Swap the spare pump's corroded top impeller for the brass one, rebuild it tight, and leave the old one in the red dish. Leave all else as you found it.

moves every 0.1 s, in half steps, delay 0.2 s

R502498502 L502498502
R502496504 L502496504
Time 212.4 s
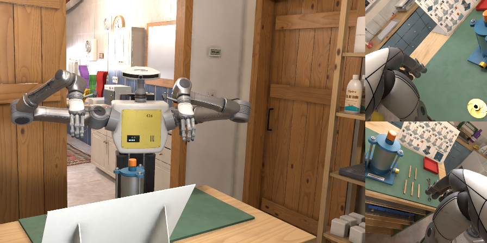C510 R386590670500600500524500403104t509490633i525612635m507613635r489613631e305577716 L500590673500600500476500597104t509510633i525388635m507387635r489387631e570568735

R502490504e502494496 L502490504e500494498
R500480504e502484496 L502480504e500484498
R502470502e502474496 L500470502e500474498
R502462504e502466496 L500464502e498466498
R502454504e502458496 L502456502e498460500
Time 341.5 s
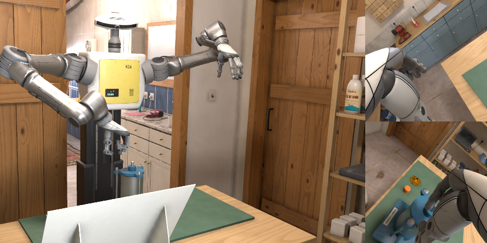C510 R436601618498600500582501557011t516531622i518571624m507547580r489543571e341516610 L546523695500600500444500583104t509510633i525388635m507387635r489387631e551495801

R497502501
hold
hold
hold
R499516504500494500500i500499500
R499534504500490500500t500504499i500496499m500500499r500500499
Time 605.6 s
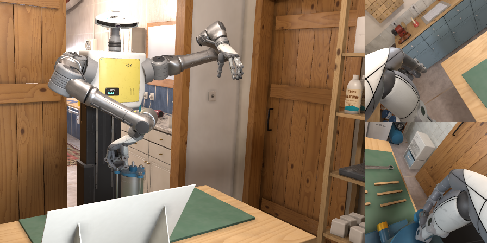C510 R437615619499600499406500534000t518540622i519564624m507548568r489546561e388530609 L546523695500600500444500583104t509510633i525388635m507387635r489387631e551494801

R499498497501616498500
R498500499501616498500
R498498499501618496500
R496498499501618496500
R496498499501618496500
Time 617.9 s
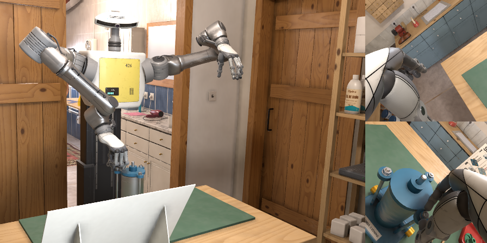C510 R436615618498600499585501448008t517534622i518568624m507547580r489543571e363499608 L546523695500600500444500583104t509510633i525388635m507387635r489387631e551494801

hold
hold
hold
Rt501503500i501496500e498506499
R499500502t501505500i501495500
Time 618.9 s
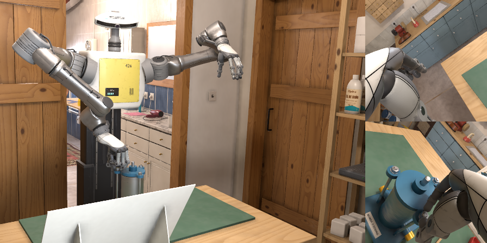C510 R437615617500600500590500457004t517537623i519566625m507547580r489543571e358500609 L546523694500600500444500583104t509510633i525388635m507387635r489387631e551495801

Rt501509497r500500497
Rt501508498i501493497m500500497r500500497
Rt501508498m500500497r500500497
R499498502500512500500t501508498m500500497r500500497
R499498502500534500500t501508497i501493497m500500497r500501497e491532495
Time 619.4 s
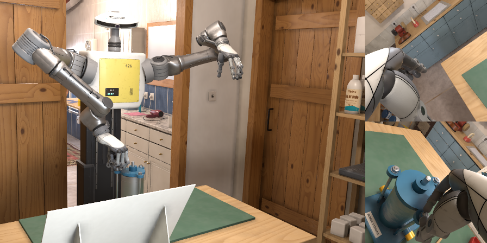C510 R436616617500600500590500457001t518538621i519563623m507547576r489543568e358500609 L546523694500600500444500583104t509510633i525388635m507387635r489387631e551495801

R499498502500564500500t501508497m500500497r500501497
R499498502500592500500t501509497i501492497m500500497r500501497e531558490
R499498504500610500500t501509497m500500497r500501497
R501498504497616501500t501509497m500501497e589550493
R501500504497618501500
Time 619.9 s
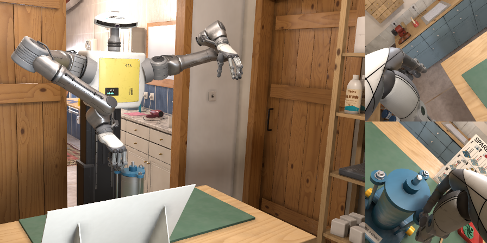C510 R436615618500600501565501424001t518538622i519563623m507547571r489545563e359509607 L546523695500600500444500583104t509510633i525388635m507387635r489387631e551494801

R501498504497618501500t501509497m500501499r500502499e590554504
R501500504499616502500
R501500504499616502500e568552511
R501500504499618502500e564532512
R501498503501618503500e564500512
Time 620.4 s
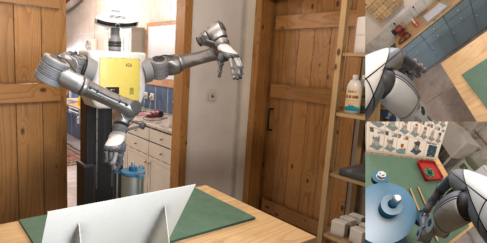C510 R436615618501600501477501403001t518538622i519563623m507548568r489546560e379522607 L547523695500600500444500583104t509510633i525388635m507387635r489387631e551494801

R502498501501616503500e547502510
R502498501499616502500e525510507
R502498501500618500500e503522503
R500500500500618500500t500506498i502490495
R500500500503616499500
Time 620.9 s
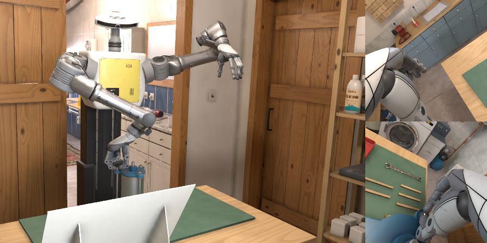C510 R437615619500600500402500481000t518540621i519564624m507548568r489547560e390526609 L547523695500600500444500583104t509510633i525388635m507387635r489387631e551494801

R500500500503616499500
R501498498501618498500
R501498498500618500500
R499500497501618498500
R499500497501616498500
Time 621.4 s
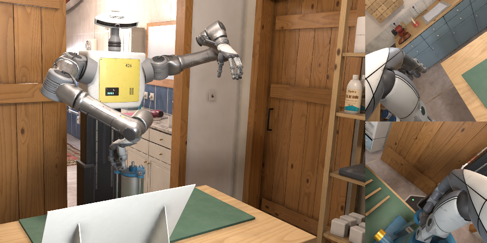C510 R437615618500600500434500576000t518540621i519564624m507548568r489547560e380535608 L546523695500600500444500583104t509510633i525388635m507387635r489387631e551494801

R498500499501616498500
R498498499501616496500
R496498499501618496500
R496498499501618498500t500508498i501492496
R496498499501592496500
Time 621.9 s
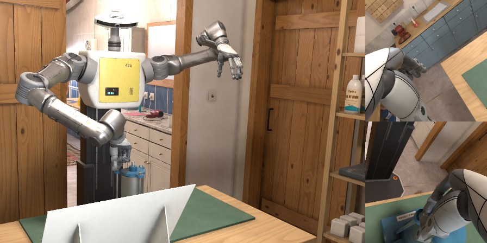C510 R437615618499600499532501595000t518539621i519563623m507548568r489547560e355539609 L546523695500600500444500583104t509510633i525388635m507387635r489387631e551494801

R497498501501546496500
hold
Rt500506498i501494497
Rt500502499i501497499m500500501r500499501
R497498501500500500500m500500503r500498503
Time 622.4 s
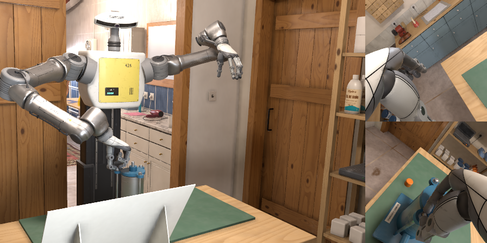C510 R437615618500600500582500557000t518539622i519562623m507548568r489547560e340536612 L546523695500600500444500583104t509510633i525388635m507387635r489387631e551494801

hold
R497500501t500504499i500497499m500499504r500499503
Rt500503499
Rr500500502
R497502501498488499500t500501500i500499500m500500499r500499500
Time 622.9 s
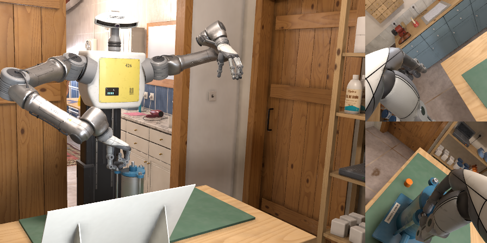C510 R437615617500600501582500557000t518539621i519562623m507548571r489545563e339536612 L546523695500600500444500583104t509510633i525388635m507387635r489387631e551494801

R497504501498472499500t500499500i501500500r500500499
R499504502500444500500i501501500m500501499
R499504502500414500500i500501500m500501499
R501502503500396500500t500499500i500501500
R501500503500390500500t500498500i500501500
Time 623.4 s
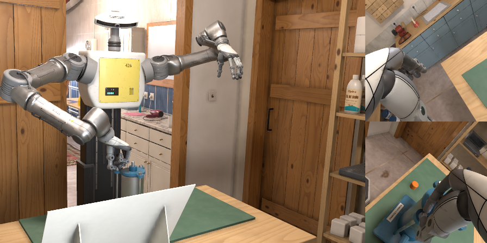C510 R437615618500600500569500573001t518538621i520563623m507547571r489545563e343538611 L546523695500600500444500583104t509510633i525388635m507387635r489387631e551494801

R501498504499390502500t500497500i500501499
R499498504499390502500
R499496504499390502500t500499500
R497496503499390502500
R497496503497390503500
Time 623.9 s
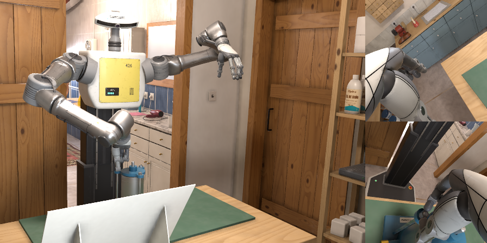C510 R438616618501600500481500598006t517535621i519566622m507548571r489545563e367539608 L547523694500600500444500583104t509510633i525388635m507387635r489387631e551494801

R497494503497390503500i500499500
R497494503497390501500
R497494503499390502500
R495496502499390502500e541456504
R497496503499390502500
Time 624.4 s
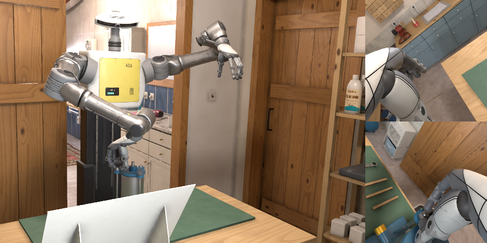C510 R437615618501600500408501539006t517535621i519566622m507548571r489545563e385533609 L547523695500600500444500583104t509510633i525388635m507387635r489387631e551494801

R497498501497390501500
R497500501497390501500
R496498501497390501500i500501500m500499502r500500501
R496498501500390500500
R494500498500392500500
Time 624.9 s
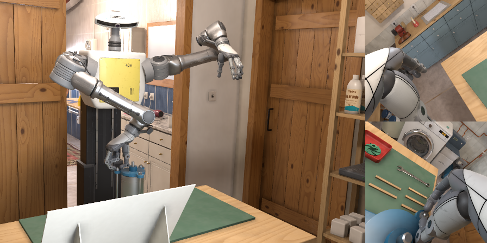C510 R437615618501600500417501445005t517535621i519566622m507548571r489545563e390521609 L547523695500600500444500583104t509510633i525388635m507387635r489387631e551494801

R494500498500392500500
R496498499498392499500i500500501m500500501r500499502e453452496
R496496501498392499500m500500503r500499503
R496496501501392498500
R496496499501392498500t500499500i499500500m500500503r500500503e434446502
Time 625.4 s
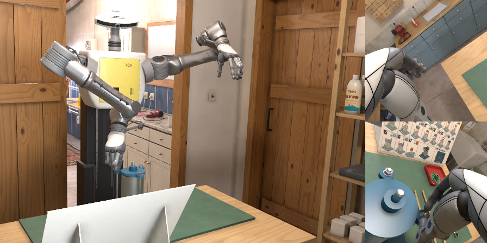C510 R437616618500600500500500400006t517535621i519567623m507547573r489545564e382509608 L546523695500600500444500583104t509510633i525388635m507387635r489387631e551494801

R496498499501392498500t500499501i499501500m500500503r500500503e428460504
R496498499501392498500m500500503e422478504
R496498499501422498500r500499502e435496503
R496496499501464496500m500500502
hold
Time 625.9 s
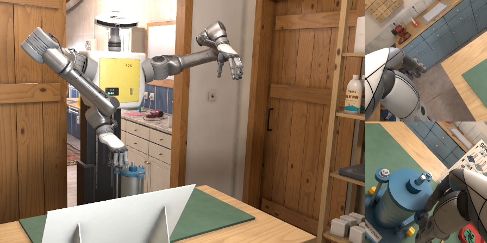C510 R437616618499600500583501444007t517534622i518567623m507547578r489544569e364499608 L546523695500600500444500583104t509510633i525388635m507387635r489387631e551494801

Rr500500501
Rm500500501
hold
Rt500503500i500498500
R498498499500500500500t501505500i501495500e504502499
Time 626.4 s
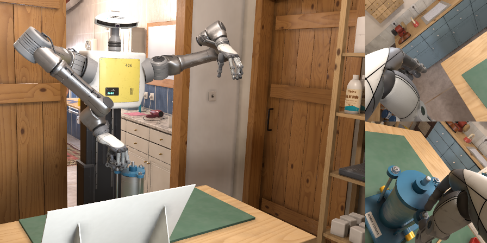C510 R437615618500600500591500458007t517534622i518568623m507547579r489543571e360499609 L546523695500600500444500583104t509510633i525388635m507387635r489387631e551494801

R500498500t501505500e498508499
Rt501505500i501495500
Rt500500499i500495500
Rt500504499i500498499
Rt501508497i501495497m500500497r500501498
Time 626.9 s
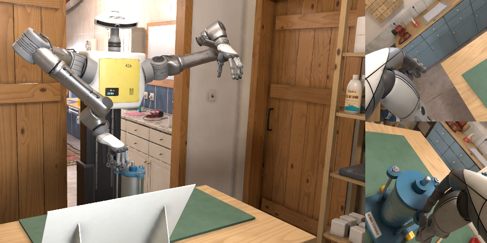C510 R437615617500600500590500457002t517537623i519564624m507547580r489543571e359500609 L546523695500600500444500583104t509510633i525388635m507387635r489387631e551494801

Rt501510497i501494496r500500497
R497500501500506500500t501509497i501495497m500500496r500500497
R499500502500528500500t501509497i501494497m500500497r500500497e493528495
R499500502500554500500t501510497i501493497m500500497r500500497
R499500502500582500500t501511496m500500497r500500497
R499500502500600500500t501510496m500500497r500500497e550558490
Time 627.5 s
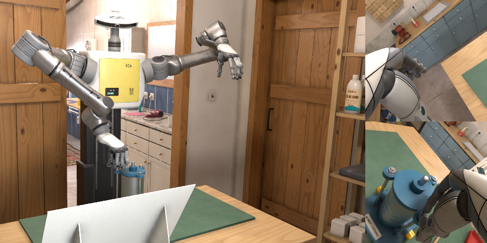C510 R437615617500600500584500446000t518538622i519562623m507547575r489544567e358502608 L546523695500600500444500583104t509510633i525388635m507387635r489387631e551494801

R499500504500610500500t501510496m500500497r500501497e581548493
R501500504497612501500t501510497m500500497r500501497
R502502505497610503500
R501502503499610502500t500509497m500501497r500501498e580556507
R501502503499610502500
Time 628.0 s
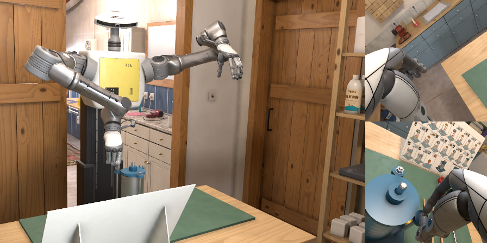C510 R436615618501600501509500400000t518539622i519562623m507547571r489545563e369515606 L546523695500600500444500583104t509510633i525388635m507387635r489387631e551494801

R501502503499612502500
R501504503499610502500t500509497m500501499r500501499e559528512
R501504503499610502500t500509497i501492496e560494511
R502502501500610500500t500508497e543500509
R502502501500612500500t500508497e523510506
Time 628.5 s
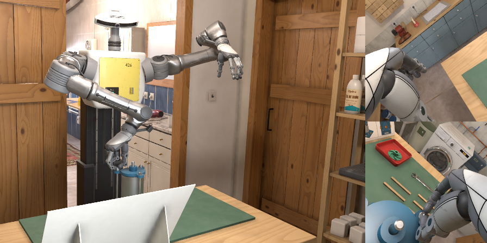C510 R437615619500600500422500438000t518540622i519563623m507548568r489546561e385526608 L546523695500600500444500583104t509510633i525388635m507387635r489387631e551494801

R500502500502612501500t500507498
R500502500500610500500t500507498i502491496
R500502500501610498500t500507498e469538498
R500502500501610498500t500507498
R500504500501610498500t500507498
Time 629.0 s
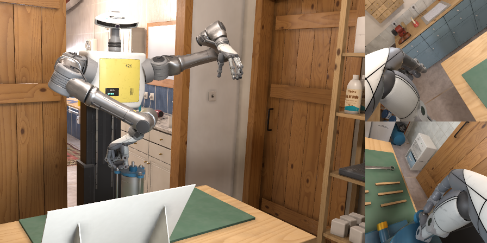C510 R437615618499600500405500532000t518540621i519563623m507549568r489546560e389529609 L546523695500600500444500583104t509510633i525388635m507387635r489387631e551495801

R500504500501610498500t500507498
R501504498501610498500t500507498i501490496
R499504497501612498500t500507498i501491496
R498504499501612498500t500507498
R498504499501612498500t499505499i501493497
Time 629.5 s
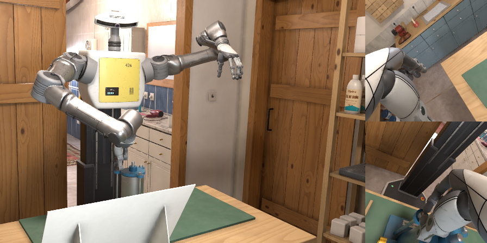C510 R438615618500600500465500594000t518540621i519563623m507549568r489546560e373536608 L546523695500600500444500583104t509510633i525388635m507387635r489387631e551494801

R498504499501610498500t499502500i500496499m500499502r500500502
R496504499501612498500t499503500m500499503r500499503
R496504499501612498500t499504499m500499504r500499503
R494504500501608498500t499504499m500500503r500499503
R492504504501594496500t499504498m500500503
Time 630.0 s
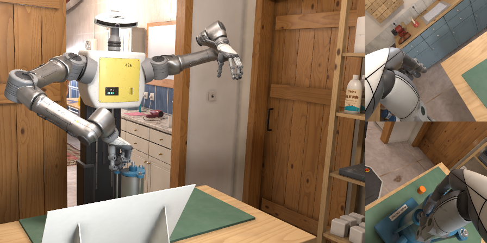C510 R438615617499600499567501574000t518539622i519562623m507548570r489546563e348537610 L546523695500600500444500583104t509510633i525388635m507387635r489387631e551494801

R494502506501582498500t499504498i500498499e486434497
R495502507501566498500t499505499e519416488
R499502504501538498500t499505499
R499502504t499505499
Rt499505499
